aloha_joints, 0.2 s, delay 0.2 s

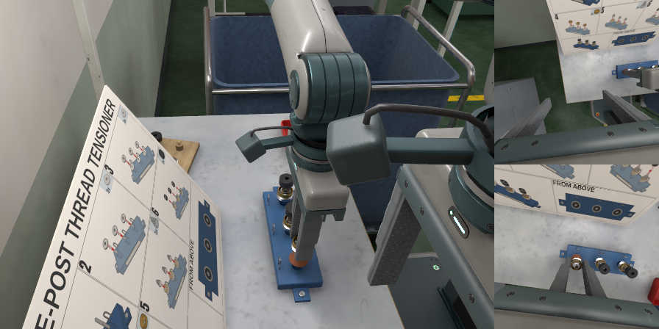R joints 97 -5 -98 87 -83 82 -89, 525 163 76, 0 -1 -100, 0 -100 1, 29. L joints -26 127 30 111 120 -77 36, 505 404 245, 0 0 -100, 0 -100 0, 128. Torso joints 669. Base. Camera 656 531 555, -9 -75 -66, -99 10 2
[-0.456, 2.213, 0.524, 1.944, 2.099, -1.351, 0.626, 1.00, 1.695, -0.083, -1.716, 1.517, -1.441, 1.427, -1.558, 0.23, 0.669, 0.000, 0.000, 0.000]

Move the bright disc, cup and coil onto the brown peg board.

[-0.457, 2.214, 0.524, 1.944, 2.099, -1.351, 0.626, 1.00, 1.717, -0.080, -1.695, 1.515, -1.418, 1.448, -1.563, 0.00, 0.669, 0.000, 0.000, 0.000]
